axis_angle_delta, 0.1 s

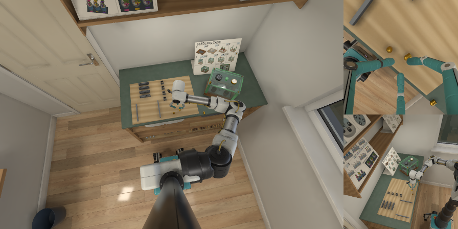R 491 -140 120, 0 -1 -100, 25 -97 1, 29, tips 0 -21 199, 18 10 199, -18 10 199. Base. Camera 32 -18 1161, 35 -6 -93, -17 -99 0

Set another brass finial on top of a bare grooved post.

position: -1.3 2.7 -2.4; rotation: 0.99 -0.11 0.07 0.6; gripper: 2.9; thumb: 0.0 0.0 0.0; index: 0.0 0.0 -0.1; middle: 0.0 0.0 0.0
base: 0.0 0.0 0.0
